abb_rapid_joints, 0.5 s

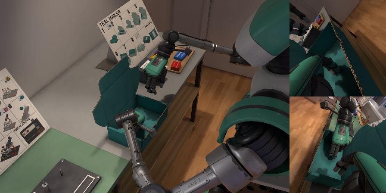R joints 48 44 -32 103 83 -82 -37, 489 -146 867, -4 2 -100, 25 97 1, 36, tips 15 21 124, 24 72 125, 6 73 125, -10 41 60, -22 40 54. L joints 52 36 -57 97 70 -56 -48, 509 32 758, 25 -2 -97, -4 100 -3, 61, tips 12 -9 124, 22 -85 125, 6 -85 125, -10 -40 64, -21 -39 58. Torso joints 203. Base. Camera 84 733 1635, 36 -68 -64, -89 -46 -1
T_ROB_R: MoveAbsJ [47.9,43.8,-32.2,103.1,83.0,-82.5,-36.9], vmax, fine, tool0;
T_ROB_R: g_MoveTo 36.3;
T_ROB_R: Set_thumb [14.6,21.4,123.7];
T_ROB_R: Set_index [23.8,72.5,124.9];
T_ROB_R: Set_middle [6.3,72.9,125.1];
T_ROB_R: Set_ring [-9.6,41.0,59.5];
T_ROB_R: Set_little [-21.8,39.7,54.3];
T_ROB_L: MoveAbsJ [51.8,36.0,-57.4,97.4,69.8,-56.2,-47.7], vmax, fine, tool0;
T_ROB_L: g_MoveTo 61.0;
T_ROB_L: Set_thumb [12.3,-8.7,123.7];
T_ROB_L: Set_index [21.6,-84.6,124.8];
T_ROB_L: Set_middle [6.2,-84.7,125.1];
T_ROB_L: Set_ring [-9.6,-40.3,64.4];
T_ROB_L: Set_little [-21.4,-39.4,58.4];
Set_torso [203.4];
Set_base [0.0,0.0,0.0];

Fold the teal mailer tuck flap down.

T_ROB_R: MoveAbsJ [47.6,47.6,-24.6,104.8,85.2,-81.5,-10.2], vmax, fine, tool0;
T_ROB_R: g_MoveTo 39.6;
T_ROB_R: Set_thumb [14.5,19.0,124.7];
T_ROB_R: Set_index [24.1,73.5,124.9];
T_ROB_R: Set_middle [6.3,74.0,125.2];
T_ROB_R: Set_ring [-9.5,40.3,65.2];
T_ROB_R: Set_little [-20.8,39.5,59.6];
T_ROB_L: MoveAbsJ [51.2,35.5,-57.9,95.6,70.0,-55.7,-49.2], vmax, fine, tool0;
T_ROB_L: Set_thumb [14.9,-8.9,124.3];
T_ROB_L: Set_index [23.4,-84.9,125.3];
T_ROB_L: Set_middle [6.1,-84.9,125.1];
T_ROB_L: Set_ring [-9.6,-40.3,64.5];
T_ROB_L: Set_little [-21.0,-39.7,58.3];
Set_base [0.0,-0.1,0.0];
